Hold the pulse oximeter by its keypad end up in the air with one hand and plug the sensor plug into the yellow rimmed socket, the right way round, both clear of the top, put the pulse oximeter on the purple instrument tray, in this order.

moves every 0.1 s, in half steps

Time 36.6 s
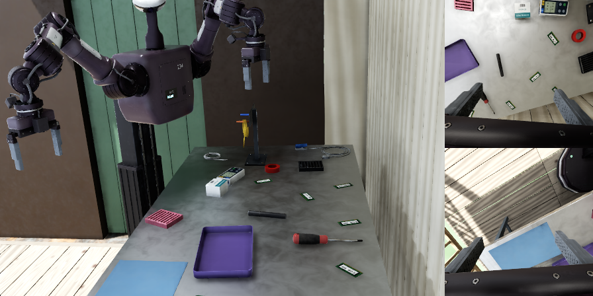C518 R373599549500600501555500583110e371520626 L525577648500600500556500583110e495514722

B505500496
hold
hold
hold
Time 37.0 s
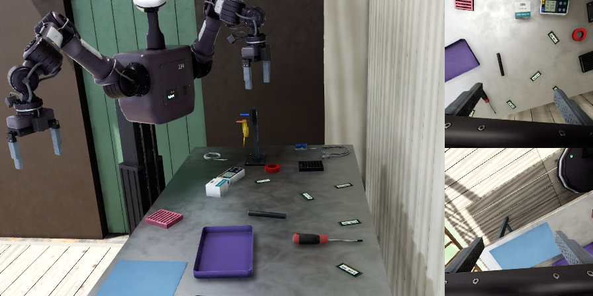C518 R373599549500600500556500583110e371520626 L525577648500600500556500583110e496514721

hold
hold
hold
hold
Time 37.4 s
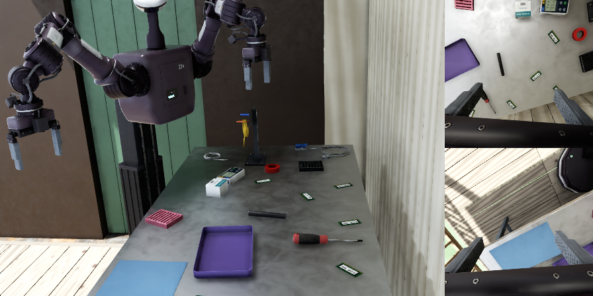C518 R373599549500600500556500583110e371520625 L525577648500600500556500583110e496514721

hold
hold
R506512506500496500500 L502508510500502500500
R512528512500490500500 L506514518500506500500
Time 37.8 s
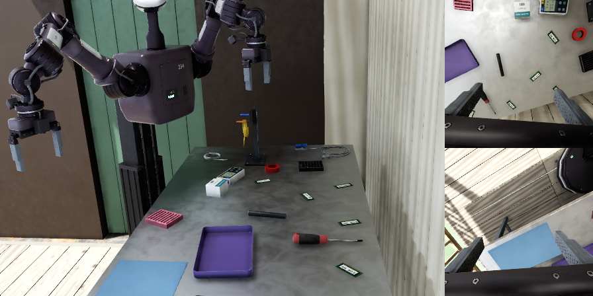C518 R374601549500600501554500584110e371520625 L526578649500600500557500582110e497514722

R522550522500482500500 L512524534500512500500
R532572532500474500500 L516534548498516502500
R540590538500466498500 L522544558498520502500
R546600540500462498500 L524548564500524502500
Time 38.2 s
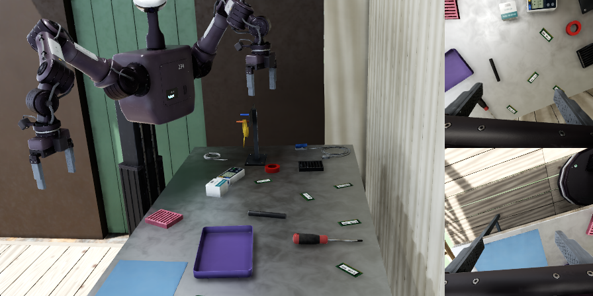C518 R381618556500600501534499594110e364525626 L530586659499600500568501574110e507513732

R550602544502458498500 L524552564500524502500
R554602546502456498500 L526552564500524502500e536504558
R556598550500454498500 L526552566500526502500e536510556
R558592554500450498500 L526550566500526502500e542520554
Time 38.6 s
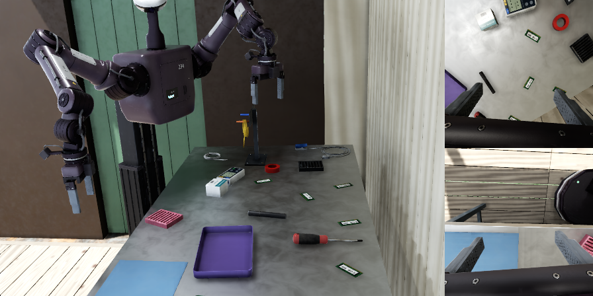C518 R393640566501600502500498600110e361531622 L535598673497600500581502559110e516515745

R562586560500446498500 L528550566500526502500
R566582562500444496500 L528550564498526502500
R570572566500440496500 L528552564498526502500e534528552
R572560572500434496500 L528550564500528500500e534534548
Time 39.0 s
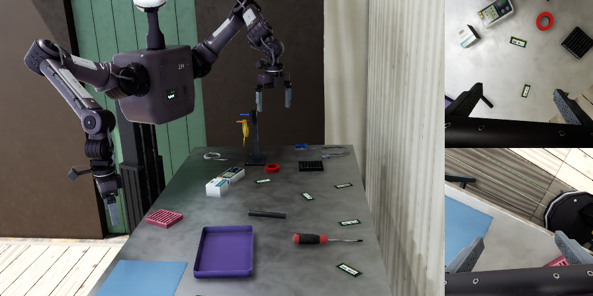C518 R408657580502600504456498590110e363538616 L541609686496600500591504541110e524520757

R575544579500432496500 L530550564500528500500e534538548
R577530583500430496500 L532552564498528502500
R575518583500428494500 L532552564498530502500e524536546
R573510584500428494500 L532550562498530502500e522538544
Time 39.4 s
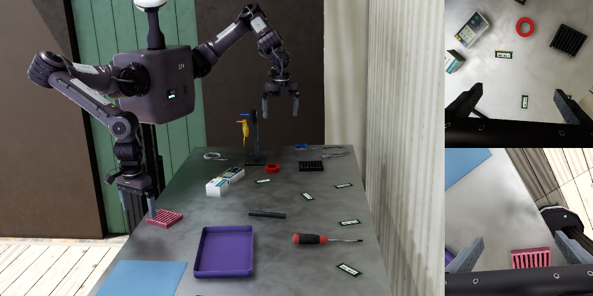C518 R425663598503600505415500553110e366547609 L548620700494600499598506519110e530528768

R573504586500428494500 L532550562498530502500e516534542
R571502586500428494500 L534548560498532502500e516540542
R565502582500430494500 L532548558498532502500e514540538
R561502578500434494500e522666486 L532544554498532500500e512540536
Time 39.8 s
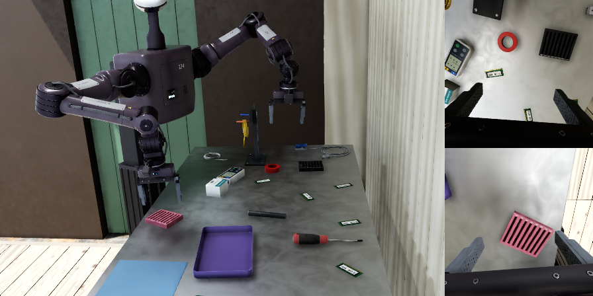C518 R441663616504600507400504501110e368569603 L556631713492600499600508495110e534537778

R552502566498446494500e538632490 L528536546498526500500e510532526
R542502552498458496500e546566486 L522528536498520502500e504520518
R532502544500466498500e546522482 L518524530498518500500e504518514
R530502542500468496500e546508482 L516524526500516500500e506524514
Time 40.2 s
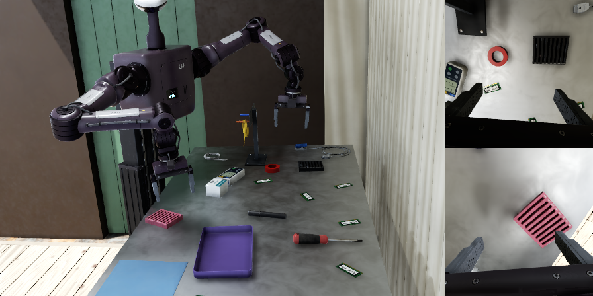C518 R450663628505600508405507469110e377587600 L561637720492600499597508479110e535543783

R534502550500460496500e556508480 L520528532498520500500e504524514
R544502564498450494500e578510477 L528534540498528502500e504524516
R553502576498442494500e596510479 L536538546496532502500e502530520
R557502586498434492500e614508483 L542544552496536502500e506532516
